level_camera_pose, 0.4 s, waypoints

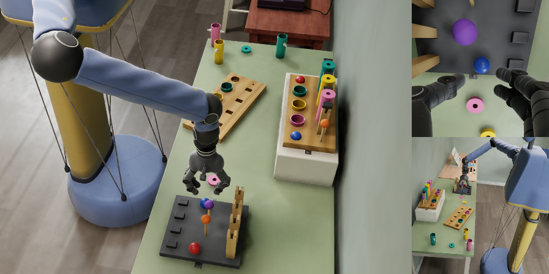R 9 1251 1022, 1 100 1, -98 1 20, 46, tips 0 -35 176, 15 34 178, -15 34 178. Base. Camera 1353, 0 70 71, 100 -1 0
R502813505501600501402501520046t500500500i500500500m500500500 B500500500

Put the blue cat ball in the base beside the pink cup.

R502815503501600500402501520046t500501500
